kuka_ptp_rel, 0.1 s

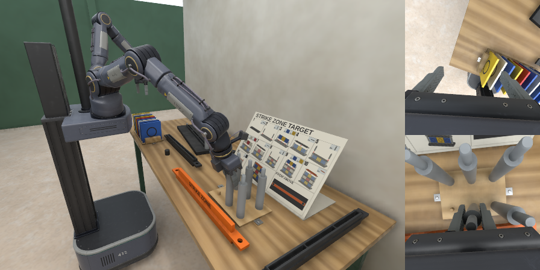R joints 68 57 7 50 6 47 -72, 384 -730 110, 34 0 -94, 0 -100 0, 27. L joints 5 12 -22 119 -20 43 5, 341 359 273, 0 0 -100, 29 -96 0, 110. Torso joints 586. Base. Camera 10 -1196 502, 45 82 -35, 88 -48 0

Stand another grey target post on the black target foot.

R: PTP_REL {A1 -0.16, A2 -1.88, A3 -0.07, A4 1.05, A5 -0.04, A6 0.76, A7 0.44}
R: GRIP(18.2)
L: PTP_REL {A1 0.02, A2 -0.02, A3 0.00, A4 -0.01, A5 0.02, A6 0.01, A7 -0.05}
